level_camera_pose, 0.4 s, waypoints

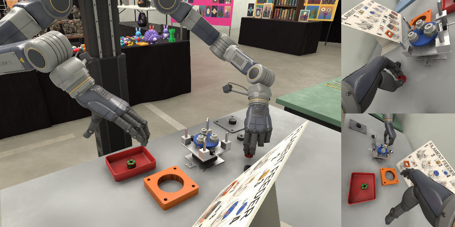R -131 309 503, -1 100 1, 100 1 -9, 96, tips 15 -24 116, 21 118 117, 4 119 117, -12 120 114, -28 116 93. L 249 435 641, 3 100 -8, 31 7 95, 7, tips 15 -34 124, 24 -56 126, 6 -56 125, -10 -40 62, -21 -39 56. Base. Camera 472, 0 44 90, 100 0 0
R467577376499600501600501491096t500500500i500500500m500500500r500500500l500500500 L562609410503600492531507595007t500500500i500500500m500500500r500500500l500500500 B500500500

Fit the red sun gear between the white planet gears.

R488584376500600501598500521096i500499500m500499501r500498501l500498502 L557591410502600492548506587000t502488496i499505498m500505498r500500496l500500497
